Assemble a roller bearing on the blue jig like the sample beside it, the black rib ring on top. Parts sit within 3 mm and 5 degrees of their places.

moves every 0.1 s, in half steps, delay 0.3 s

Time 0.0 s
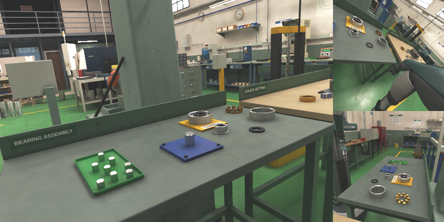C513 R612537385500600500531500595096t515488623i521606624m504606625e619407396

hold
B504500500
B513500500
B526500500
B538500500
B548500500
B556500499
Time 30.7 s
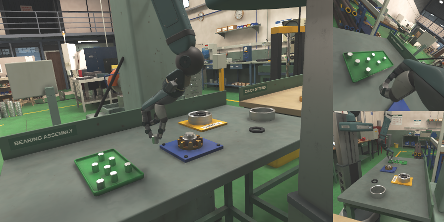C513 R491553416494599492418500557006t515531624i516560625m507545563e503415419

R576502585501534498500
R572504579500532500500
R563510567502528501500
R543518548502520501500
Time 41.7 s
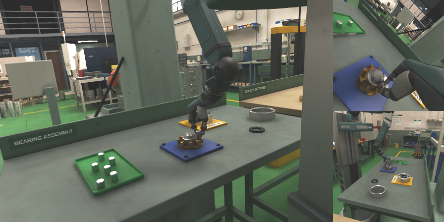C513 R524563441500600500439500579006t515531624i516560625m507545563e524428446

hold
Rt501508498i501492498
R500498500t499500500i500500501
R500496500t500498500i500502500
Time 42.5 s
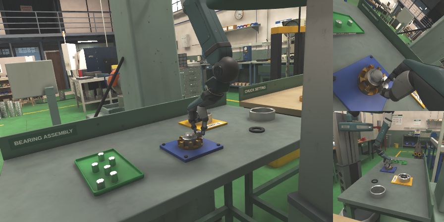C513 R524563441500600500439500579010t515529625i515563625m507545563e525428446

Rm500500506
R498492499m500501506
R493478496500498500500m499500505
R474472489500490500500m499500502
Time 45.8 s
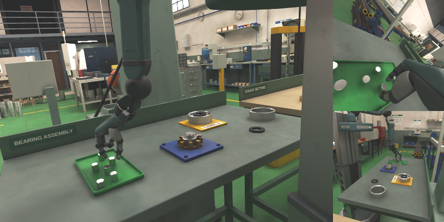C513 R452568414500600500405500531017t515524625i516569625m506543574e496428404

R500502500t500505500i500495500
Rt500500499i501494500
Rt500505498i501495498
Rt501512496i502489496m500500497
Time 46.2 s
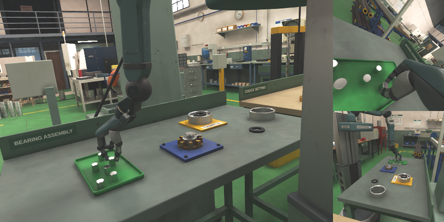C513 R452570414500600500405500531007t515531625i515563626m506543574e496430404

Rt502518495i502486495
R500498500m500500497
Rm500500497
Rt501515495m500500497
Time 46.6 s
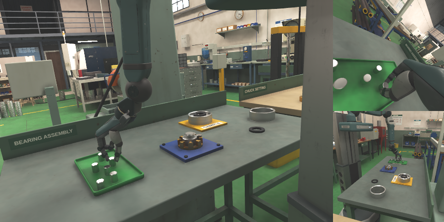C513 R452570414500600500405500531005t515532624i516561625m506543572e496430404

Ri502485495m500500497
R500496500
R500482500m500500497
R502464501
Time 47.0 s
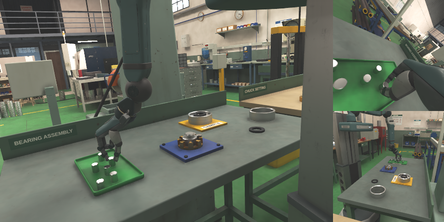C513 R452570414500600500405500531005t515533624i515562625m506544569e496430404

R511438501m500500497
R524422505500502500500
R556440513500506500500m500501498
R586468521500510500500
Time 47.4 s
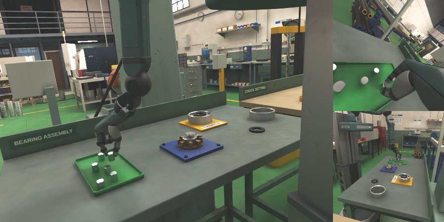C513 R452562414500600500405500531005t515533624i515562625m506544565e496422404

R599488525500514500500
R606498526499516497500
R606502526499518497500
R606502526500518500500
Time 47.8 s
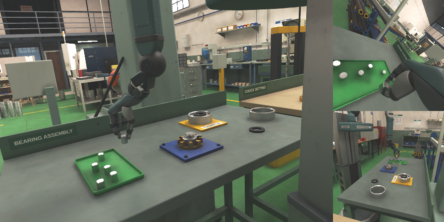C513 R466553418499600500407499536005t515533624i515562625m506545564e499413408

R607500527500520500500
R605502528500522500500
R597506524500522500500
R585512522501520498500
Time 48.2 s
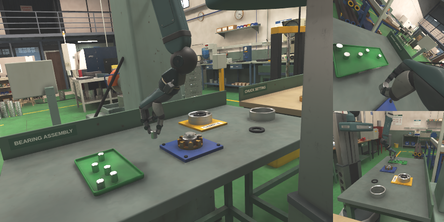C513 R492553424500600500414500551005t515533624i515562625m506545564e504414421

R557518515501514498500
R531522509500508500500
R513518506500504500500
R505512503
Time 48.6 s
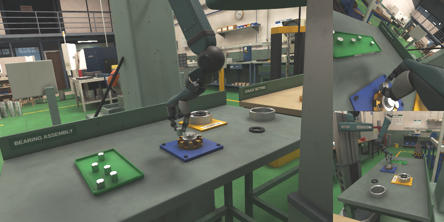C513 R509555428500600500422500563005t515533624i515562625m506545564e511420431

R502506501
hold
hold
R501504503t503514496m500500499
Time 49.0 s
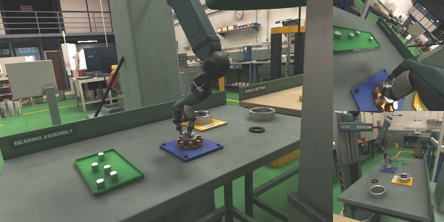C513 R511558428500600500423500564005t515533624i515562625m506545564e511423433

R503510504500502500500
R504510504
R502508505
R501508503
R502510501
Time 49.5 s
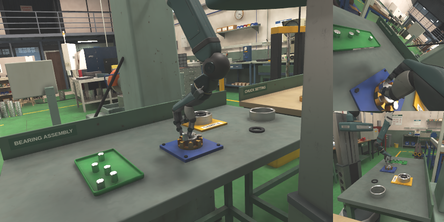C513 R511560429500600500424500565006t516533624i515562625m506545563e512425433

R502510501
R500510500
R500510500
R500508500t500515495
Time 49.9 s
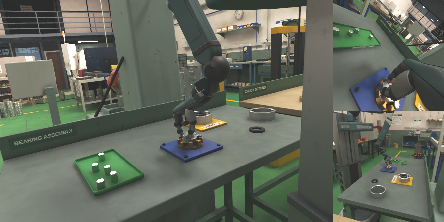C513 R512562429500600500424500565006t516532624i515562625m506545563e512427434

R500504500
R500502500
hold
hold
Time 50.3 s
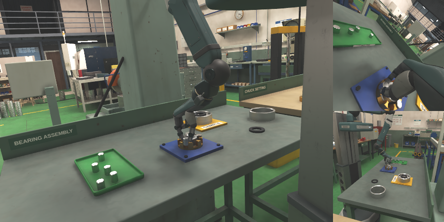C513 R512564429500600500424500565006t516532624i515562625m506545563e512429434

Rt501511497i502489497
R500498500t500504499i500496499
Rt500499500i500501500
R502498501t500497500i500503500
Rt500495500i500505500
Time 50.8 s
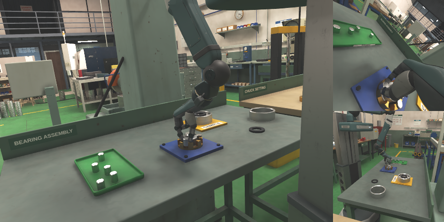C513 R512564429500600500424500565006t515532624i515562626m506545563e512429434

Rt500493500i500507500m500499505
Rt500495500i500504500m500499504
Rm500500506
R498498499m500500506
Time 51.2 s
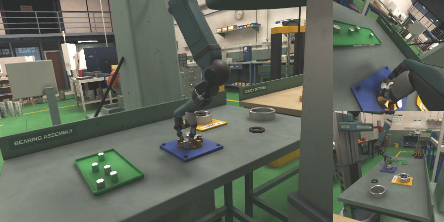C513 R512564429500600500424500565014t515527624i515568626m506544564e512429434

R496484498m500500503
R489470495500496500500m500500502
R464468482500488500500m500500502
R437472469498480499500
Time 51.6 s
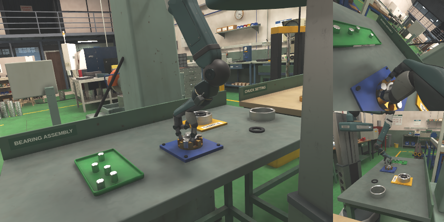C513 R511562429500600500424500565017t515524624i515570626m506544571e512427434

R420482460498474499500m500500502
R410494453500472500500m500500502
R406500451500474500500
R406500451500476500500
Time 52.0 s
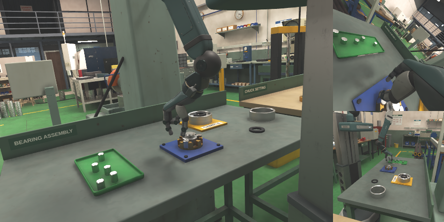C513 R499557423500600500416500554017t515524624i515570626m507543573e506419424

R406498451499478502500
R407498449499478502500
R407500449500480500500
R408502452500482500500
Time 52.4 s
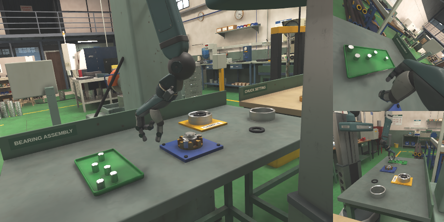C513 R479557413500600500407500537017t515524624i515570626m507543574e499416409

R419510457499486502500
R436520463499488502500
R461526476
R481526488
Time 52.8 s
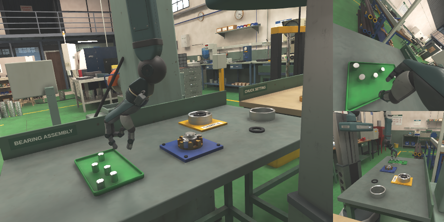C513 R459558403500600500403500524017t515524624i515570626m507543574e495417398

R495520497
R498512499
hold
hold
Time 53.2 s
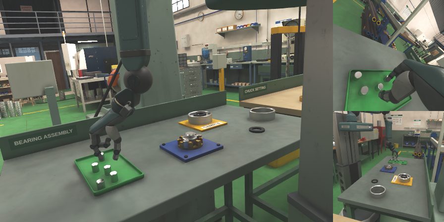C513 R454563400500600500402500521017t515524624i515570626m507543574e494423396

R503500499
hold
hold
hold
R495512502500498500500
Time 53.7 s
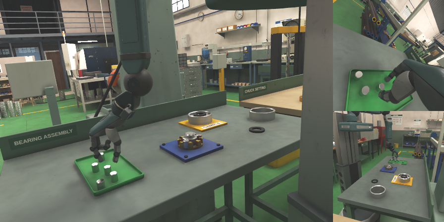C513 R454564400500600500402500521017t515524624i515570626m507543574e493424396

R489524504
R490526502
R496520500500500500500t500505500i500494500
R500514500
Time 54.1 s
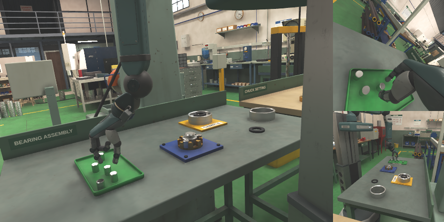C513 R452566400500600500402500520017t515524624i515570626m507543574e493426396

R500506500t500505500i500494500
R502502501t500504500i500494500
Rt500504500i501494500
Rt500500499i500498500
